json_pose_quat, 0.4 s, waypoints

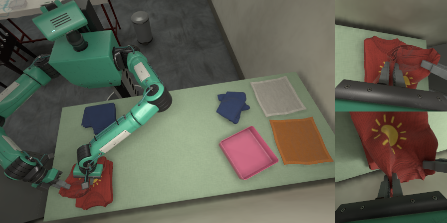R 736 -91 174, 41 40 -82, -25 91 33, 7. L 722 21 171, 46 -34 -82, -11 -94 33, 9. Base. Camera 735 450 947, -41 -3 -91, 8 100 -6
{"right": {"position": [0.736, -0.091, 0.174], "rotation": [0.231, -0.083, 0.950, 0.193], "gripper": 0.007}, "left": {"position": [0.722, 0.021, 0.171], "rotation": [0.177, 0.954, -0.012, 0.243], "gripper": 0.009}, "base": [0.000, 0.000, 0.000]}

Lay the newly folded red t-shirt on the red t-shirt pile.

{"right": {"position": [0.783, -0.086, 0.116], "rotation": [0.168, -0.072, 0.964, 0.194], "gripper": 0.006}, "left": {"position": [0.766, 0.026, 0.113], "rotation": [0.182, 0.967, 0.004, 0.179], "gripper": 0.006}}
